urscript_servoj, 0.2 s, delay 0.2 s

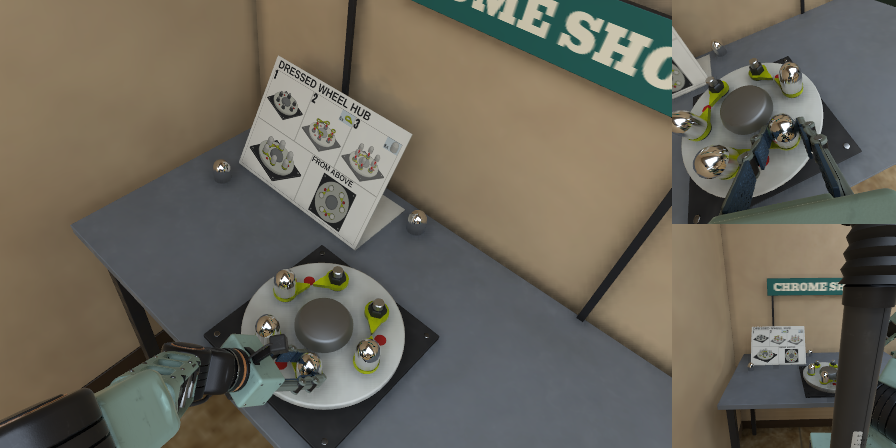R joints 58 42 54 138 34 -40 126, 539 -88 88, 69 -13 -71, -17 -99 1, 45. Torso joints 397. Base. Camera 236 -403 951, 50 45 -74, 71 -70 6
servoj([1.0094, 0.7326, 0.9405, 2.4035, 0.6003, -0.6975, 2.1986])
rq_move(172)
set_torso([0.397])
set_base([0.000, 0.000, 0.0000])

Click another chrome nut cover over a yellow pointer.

servoj([1.0107, 0.7313, 0.9413, 2.4039, 0.5999, -0.6962, 2.1988])
rq_move(129)
